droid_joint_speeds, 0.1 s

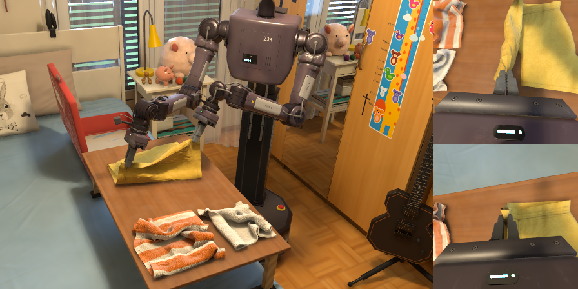R joints 26 8 4 79 12 -79 31, 658 -359 855, 42 -17 -89, -71 -68 -20, 6. L joints 28 -5 -47 95 -44 -83 46, 484 -157 910, 49 -27 -83, -70 -68 -19, 3. Torso joints 721. Base. Camera 1939 282 1751, -85 -20 -49, -27 96 6

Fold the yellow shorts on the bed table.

[0.17, -0.01, -0.17, -0.21, 0.06, 0.05, 0.08, 0.93, -0.01, 0.01, 0.01, 0.02, -0.01, 0.00, 0.00, 0.99, 0.000, -0.050, -0.046, 0.00]
